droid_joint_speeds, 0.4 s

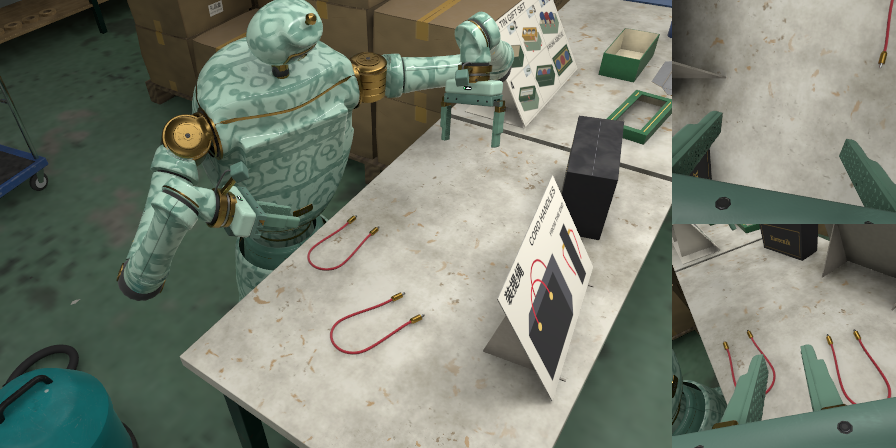R joints 61 41 -5 121 -110 113 -62, 469 -169 226, 10 86 -50, 99 -7 8, 32. L joints 100 64 -43 121 -126 132 -63, 473 274 226, 28 -25 -93, -93 -31 -20, 110. Torso joints 167. Base. Camera 1243 -482 913, -67 36 -65, 52 85 -7

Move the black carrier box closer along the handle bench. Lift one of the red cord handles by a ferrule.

[0.70, -0.26, -1.11, -0.71, -0.61, 0.10, -0.23, 0.71, 0.04, 0.28, -0.20, -0.78, -0.05, 0.00, -0.71, 0.00, 0.001, 0.000, 0.000, 0.000]
